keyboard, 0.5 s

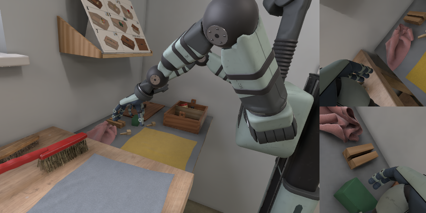R -93 398 985, 10 100 -1, -98 10 15, 56, tips 12 5 104, 20 74 105, 6 73 105, -8 34 55. L -81 272 609, 0 100 0, 92 0 -38, 81, tips 13 10 103, 18 -89 104, 3 -89 105, -11 -90 102. Base. Camera 1259, 3 32 95, 99 -10 0

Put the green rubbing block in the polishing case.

R> d1 f16
